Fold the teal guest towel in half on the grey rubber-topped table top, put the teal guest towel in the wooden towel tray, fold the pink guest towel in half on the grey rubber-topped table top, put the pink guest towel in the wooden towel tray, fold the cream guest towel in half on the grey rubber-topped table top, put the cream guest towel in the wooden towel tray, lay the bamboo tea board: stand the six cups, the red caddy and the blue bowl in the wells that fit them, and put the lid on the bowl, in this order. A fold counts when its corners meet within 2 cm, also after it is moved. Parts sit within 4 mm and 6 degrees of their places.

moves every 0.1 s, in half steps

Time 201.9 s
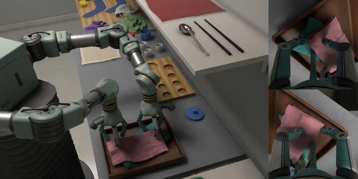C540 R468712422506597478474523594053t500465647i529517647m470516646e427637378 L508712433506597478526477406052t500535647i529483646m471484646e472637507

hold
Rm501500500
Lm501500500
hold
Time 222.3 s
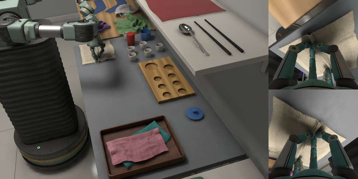C540 R426719593501600501404501473007t500491646i510508647m490508647e429640526 L415719632501600500596499526009t500511647i510493647m491491647e380643691

R492496497 L492496499
R495488497 L492488499
R495476497 L493476498
R497464497 L496464498t500488494
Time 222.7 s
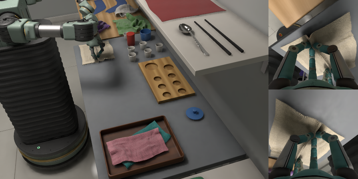C540 R426718593500600500404500473007t500493645i510509647m490509647e429639526 L415717632500600500596500526008t500509646i510491647m491490647e380642691

R499450499 L497450500
R496440498 L496440498
R490432498 L490432498
R486426496 L486426496
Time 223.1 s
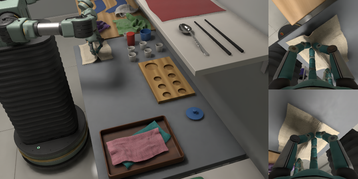C540 R425709593500600500404500473007t500493645i510509647m490509647e429634525 L414709632500600500596500526008t500508646i510490647m491490647e380637692

R481424493 L479422494
R475422493 L475420493
R469422490 L469422490
R465426488 L467426489
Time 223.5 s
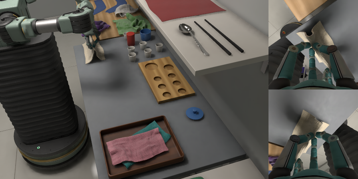C540 R421697592500600500404500473007t500493645i510509647m490509647e428626523 L410697631500600500596500526008t500508646i510490647m490490647e379630693

R464432489 L464434489
R464442489 L464442489
R468454491 L468454491
R474466491 L474466491
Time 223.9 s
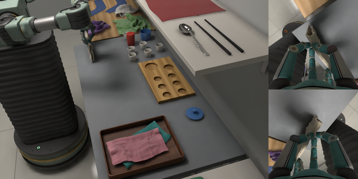C540 R416688590500600500404500473007t500493645i510509647m490509647e428620522 L405688629500600500596500526008t500508646i510490647m491490647e378624693

hold
hold
hold
hold
